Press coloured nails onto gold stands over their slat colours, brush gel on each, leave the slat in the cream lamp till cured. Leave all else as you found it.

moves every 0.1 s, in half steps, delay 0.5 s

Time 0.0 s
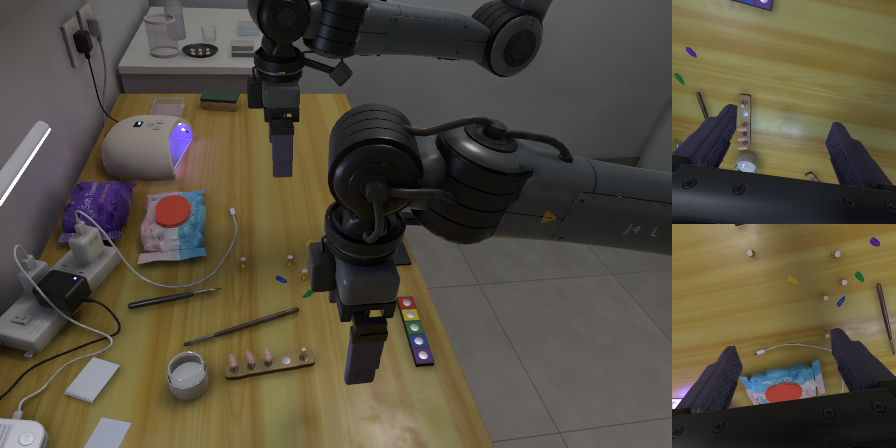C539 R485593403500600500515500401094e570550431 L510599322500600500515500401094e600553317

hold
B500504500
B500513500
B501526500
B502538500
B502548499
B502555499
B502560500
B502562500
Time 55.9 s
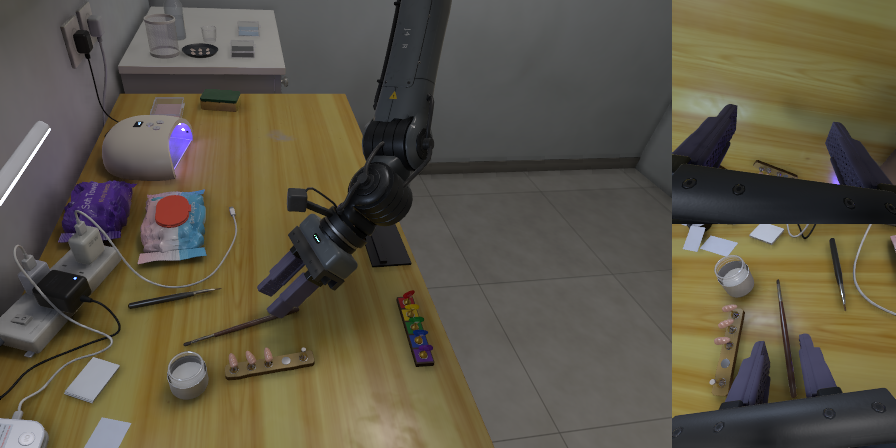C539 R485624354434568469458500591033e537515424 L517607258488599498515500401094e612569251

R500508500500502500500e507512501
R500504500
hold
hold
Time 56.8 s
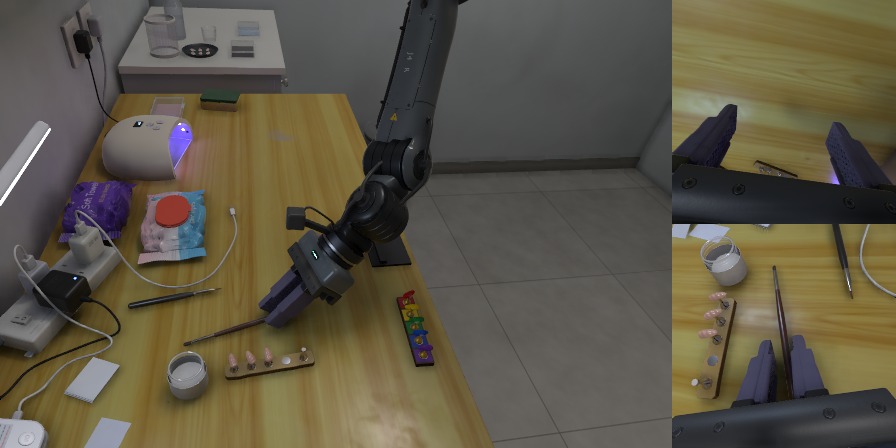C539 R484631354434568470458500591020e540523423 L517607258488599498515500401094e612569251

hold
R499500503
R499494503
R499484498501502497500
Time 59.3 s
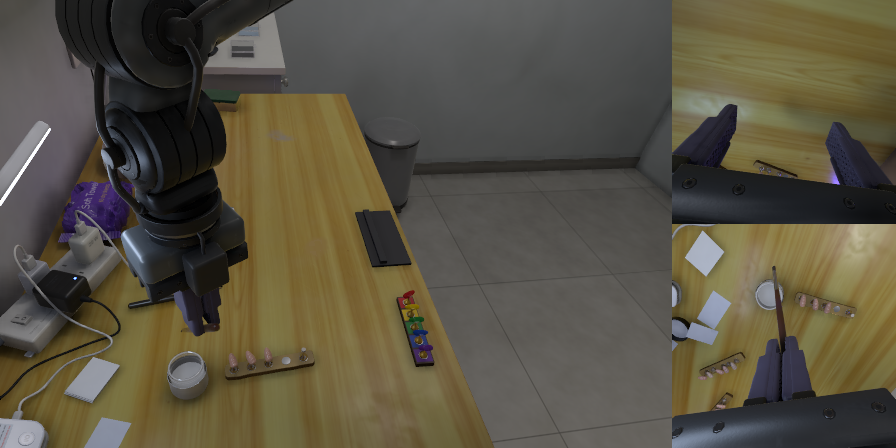C539 R471596322501600500580499560006e517505374 L517607258488599498515500401094e612568251

R495500494
R497500499500502500500
hold
R500500500
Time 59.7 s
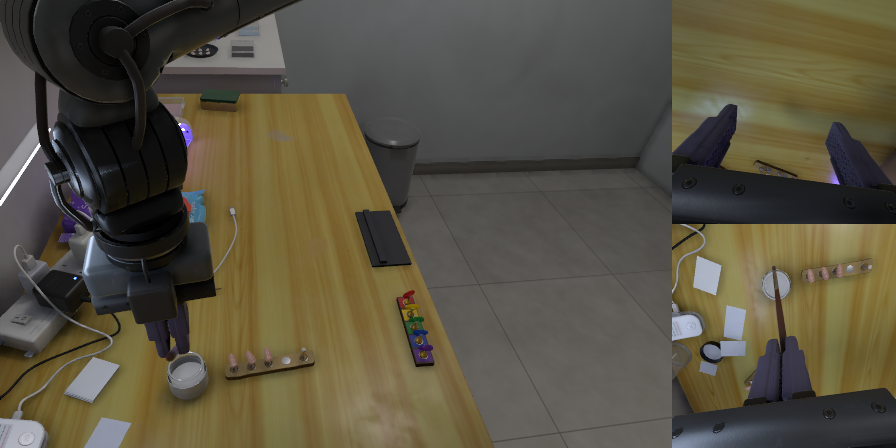C539 R466596315501600500597499523006e518505360 L517607258488599498515500401094e612568251

R501500502498500501506
R501496502481500497500
R498486501457500493500
R496492506458500495500
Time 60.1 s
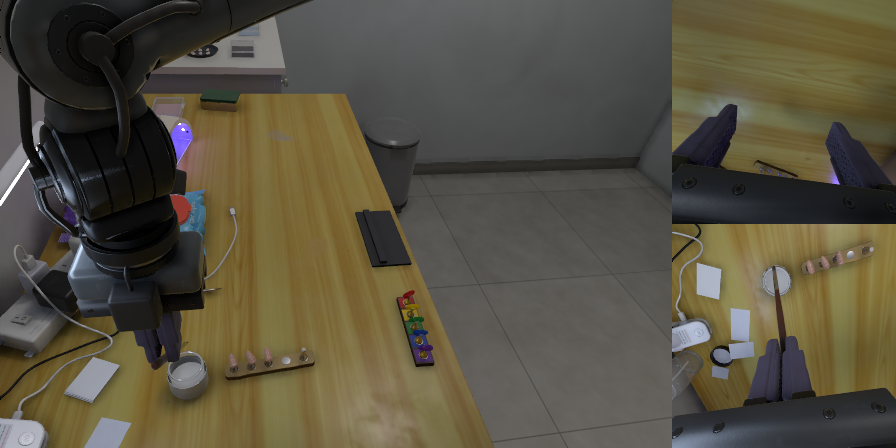C539 R464596313500600500599500515006e519505354 L517608258488599498515500401094e612568251

R499516507
R501536502493500499500
R500540504
R497534512
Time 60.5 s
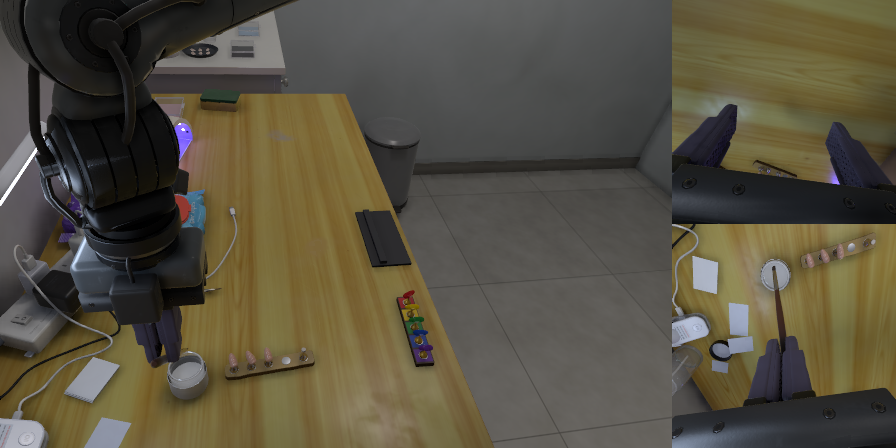C539 R465595313502600490599500515006e518506360 L517607258488599498515500401094e612568251

R498526514
R500514509
hold
R500490496
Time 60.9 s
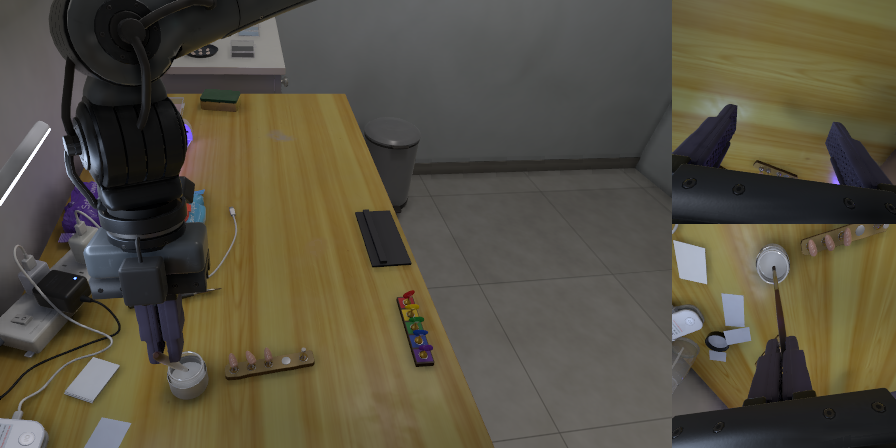C539 R464599314504597475599500515007e518510372 L517608258488599498515500401094e612568251

R501474487
R502460484
R501448488
R511458495504510500500
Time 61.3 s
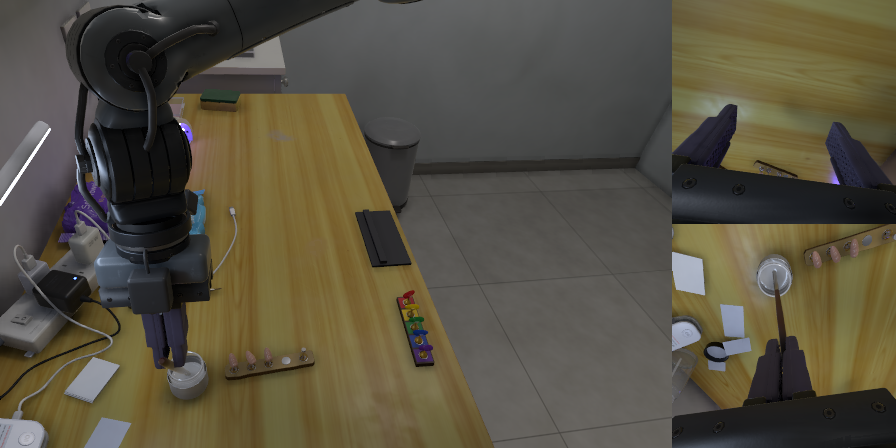C539 R464604316504597475599500515007e519513371 L517608258488599498515500401094e612568251

R527478501509526500500
R548494509513542499500e502510545
R564504520516552497500e503502547
R570510526518554496500e498488536
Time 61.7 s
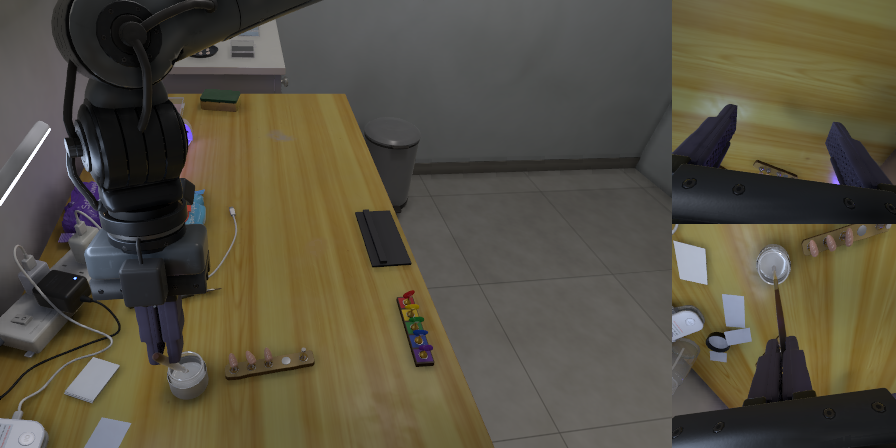C539 R464597314503597476599500515007e519511372 L517607258488599498515500401094e612568251

R569512528517556494500e495478524
R568512535516558493500e496478519
R567510542514558492500e496476521
R568506550508558494500e499468542
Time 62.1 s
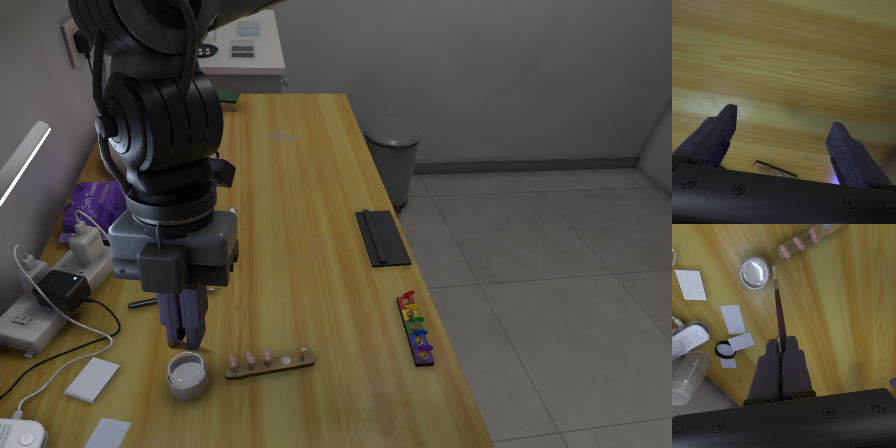C539 R472593315498599483600500491007e518510380 L517608258488599498515500401094e612568251

R574502557503558497500e505468559
R579500563501558497500e511470569
R583500568499556498500e521484576
R582504566501556493500e525498572
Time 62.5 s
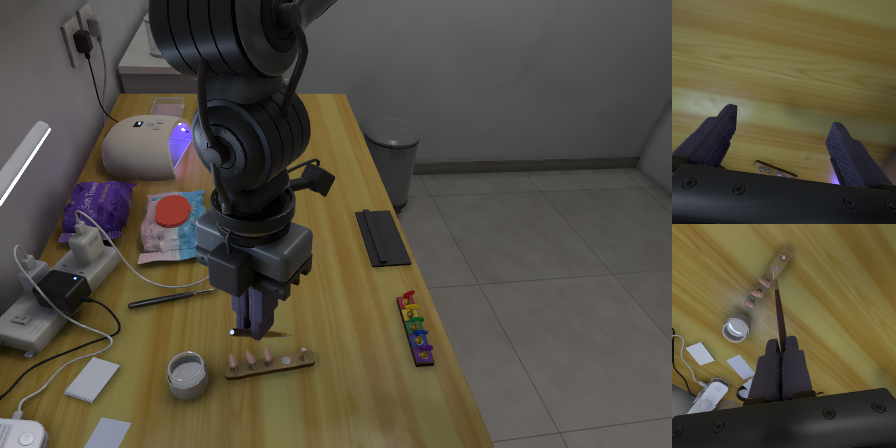C539 R487596322498600497586500450007e518507387 L517607258488599498515500401094e612568251

R580510567505558487500e522492558
R564526561508552474500e515500535
R545544552510542458500
R525540532507526462500
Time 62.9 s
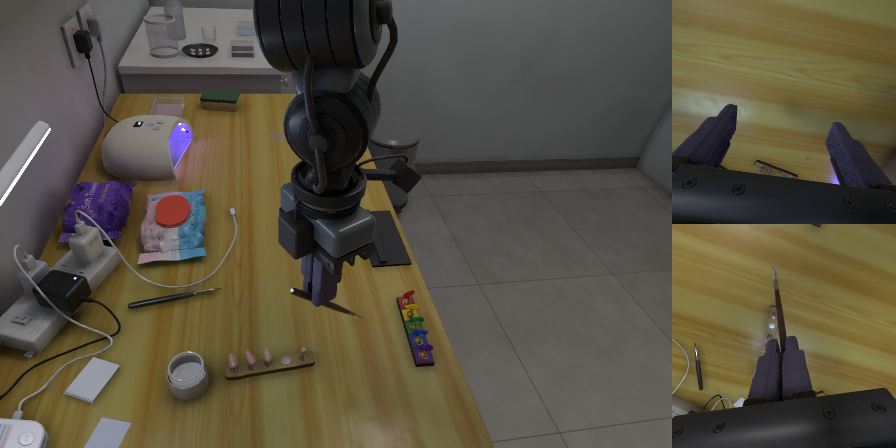C539 R504596335499600500556501417007e519500399 L517607258488599498515500401094e612568251

R509518509501510482500
R501504502
hold
hold
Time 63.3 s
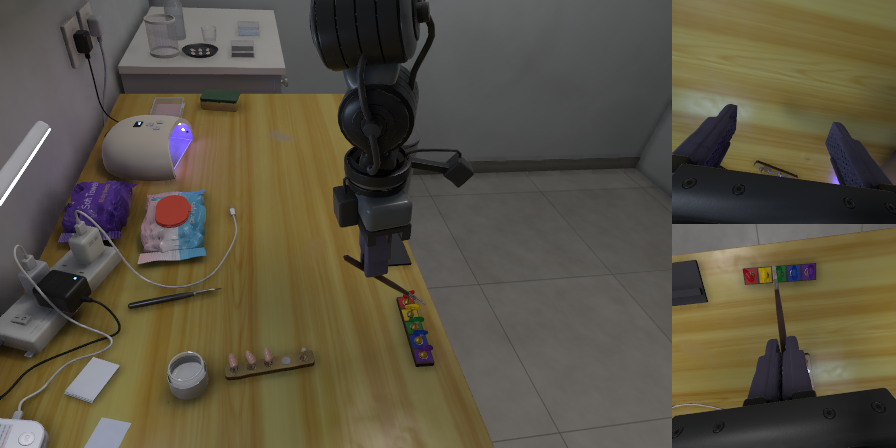C539 R520600350515599503519500402007e524500412 L517608259488599498515500401094e612569251

hold
hold
R497500499
hold
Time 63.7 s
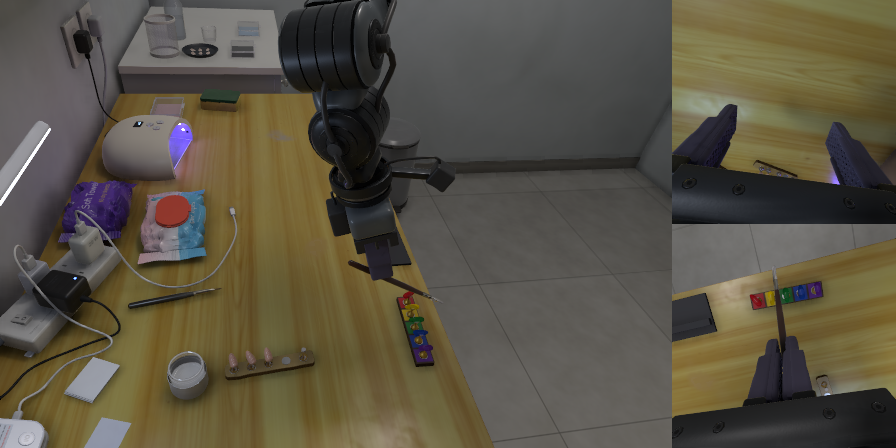C539 R522604353527596502511499401007e525503411 L517607258488599498515500401094e612568251

hold
hold
R484502494502500499500
R467506486
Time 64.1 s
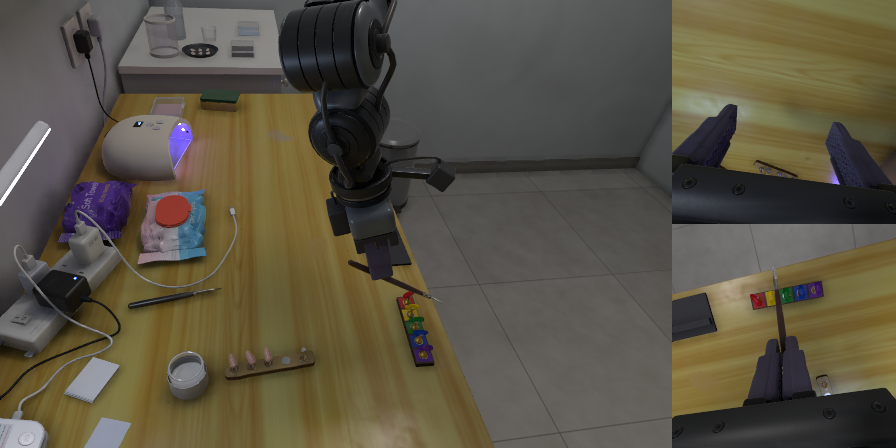C539 R522604353527596502511499401007e525503412 L517607258488599498515500401094e612568251

R462508480
R466510482
R481510491
R495510498
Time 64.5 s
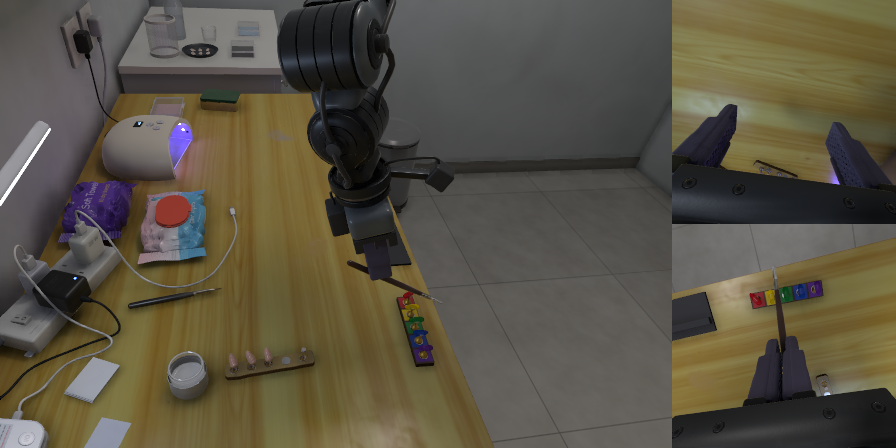C539 R522604352527596502511499401007e524503411 L517607258488599498515500401094e612568251

R498512501
R498512501
R496506500
R491504500
